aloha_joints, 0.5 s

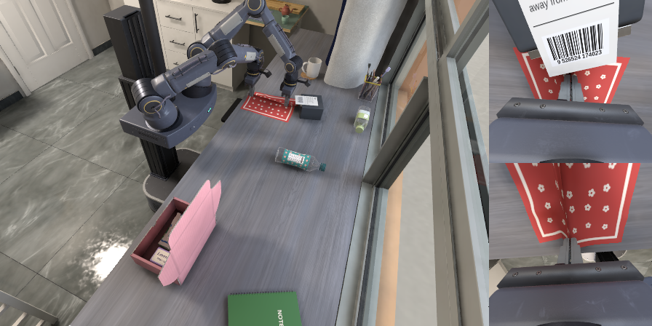R joints -48 82 29 60 -44 67 84, 310 304 31, 0 0 -100, 1 -100 0, 2. L joints 20 43 13 90 -38 50 15, 511 305 30, 0 0 -100, 1 -100 0, 2. Torso joints 477. Base. Camera 759 -885 891, -24 62 -75, 91 40 4
[0.352, 0.746, 0.219, 1.571, -0.667, 0.879, 0.259, 0.01, -0.844, 1.430, 0.506, 1.054, -0.760, 1.169, 1.473, 0.02, 0.477, 0.000, 0.000, 0.000]

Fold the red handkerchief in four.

[0.335, 0.683, 0.231, 1.625, -0.646, 0.902, 0.272, 0.00, -0.847, 1.367, 0.514, 1.123, -0.742, 1.174, 1.502, 0.00, 0.477, 0.000, 0.000, 0.000]
